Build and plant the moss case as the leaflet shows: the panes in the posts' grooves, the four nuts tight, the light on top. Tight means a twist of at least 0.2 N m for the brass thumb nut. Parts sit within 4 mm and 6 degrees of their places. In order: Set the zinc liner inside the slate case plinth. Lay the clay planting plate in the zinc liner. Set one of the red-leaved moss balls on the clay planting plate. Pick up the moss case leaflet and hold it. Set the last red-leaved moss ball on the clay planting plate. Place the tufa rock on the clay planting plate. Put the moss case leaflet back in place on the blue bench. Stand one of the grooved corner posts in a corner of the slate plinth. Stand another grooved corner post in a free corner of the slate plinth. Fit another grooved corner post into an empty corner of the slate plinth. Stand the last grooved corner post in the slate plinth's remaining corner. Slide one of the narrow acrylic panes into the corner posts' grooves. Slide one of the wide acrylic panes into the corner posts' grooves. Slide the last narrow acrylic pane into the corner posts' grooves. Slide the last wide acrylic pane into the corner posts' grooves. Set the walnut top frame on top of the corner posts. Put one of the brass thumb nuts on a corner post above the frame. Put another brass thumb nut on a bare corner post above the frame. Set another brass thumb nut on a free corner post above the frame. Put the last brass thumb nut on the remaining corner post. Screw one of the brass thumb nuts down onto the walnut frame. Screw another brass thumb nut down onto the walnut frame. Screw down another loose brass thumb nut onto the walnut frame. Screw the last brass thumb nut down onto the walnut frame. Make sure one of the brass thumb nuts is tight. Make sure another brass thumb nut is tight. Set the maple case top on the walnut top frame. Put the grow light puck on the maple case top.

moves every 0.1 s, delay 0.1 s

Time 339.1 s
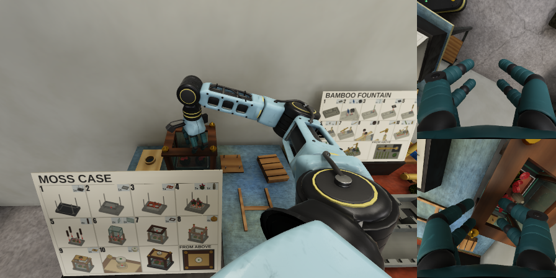C544 R486608352500600500452500588035t518474631i519526631m481525631r481474631e560566335 L361601244500600500416500446035t519526631i519474631m481474631r481526631e387545171 E461544

hold
hold
R501497499 L501497499
R501490499e499490500 L501490499e500490501
R501481499e499480500 L501481499e500481502
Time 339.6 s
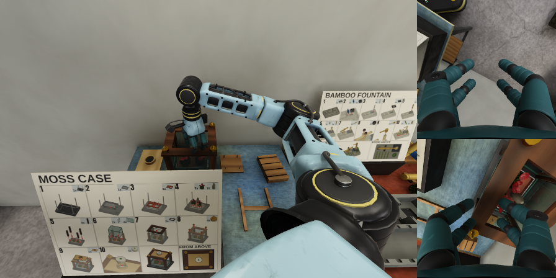C544 R486607352500600500452500588035t518474631i519526631m481526631r481474631e560566335 L361601244500600500416500446035t519526631i519474631m481474631r481526631e387545171 E461544

R501474500e499473500 L501473500e499473502
R501472500e499471500 L501472499e499471502
R501475500e499475500 L501475499e499474502
R501484499e499483500 L501484499e500482502
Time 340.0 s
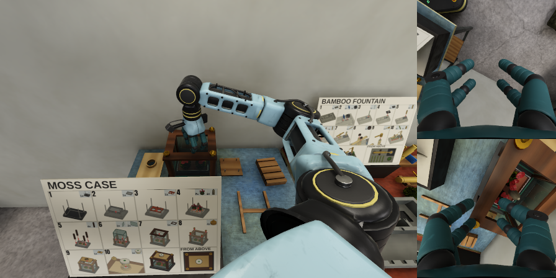C544 R486608352500600500452500588035t518474631i519526631m481526631r481474631e560567335 L361601244500600500416500446035t519526631i519474631m481474631r481526631e387546171 E461544

R501492499
hold
L501498500
hold
